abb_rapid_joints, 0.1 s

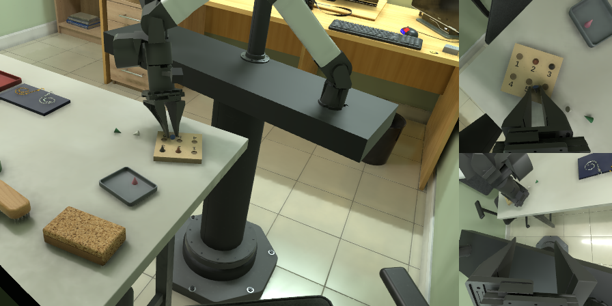R joints 62 -61 148 56 99 -120, 207 -162 184, 42 45 -79, 9 -89 -46, 75. L joints 46 46 81 59 111 -71, 410 78 26, 19 33 -92, 88 -48 1, 18. Camera 998 587 508, -71 -43 -56, -58 81 11
T_ROB_R: MoveAbsJ [62.1,-60.8,148.3,55.6,99.3,-120.0], vmax, fine, tool0;
T_ROB_R: g_MoveTo 75.0;
T_ROB_L: MoveAbsJ [46.5,46.4,81.3,59.0,111.5,-70.8], vmax, fine, tool0;
T_ROB_L: g_MoveTo 17.8;

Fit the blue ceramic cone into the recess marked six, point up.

T_ROB_L: MoveAbsJ [46.3,46.6,81.0,59.5,111.4,-70.7], vmax, fine, tool0;
T_ROB_L: g_MoveTo 14.1;
